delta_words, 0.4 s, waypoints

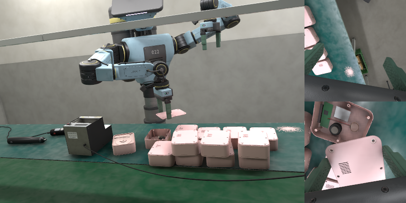R 18 346 1101, 1 100 0, -32 0 95, 94. L 298 80 1307, 0 100 0, 74 0 67, 110. Camera 475, -3 25 97, 99 11 0

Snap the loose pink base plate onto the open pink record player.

R left 33 up 1 near 42 tipnear 1 ccw 37 close 10 L right 0
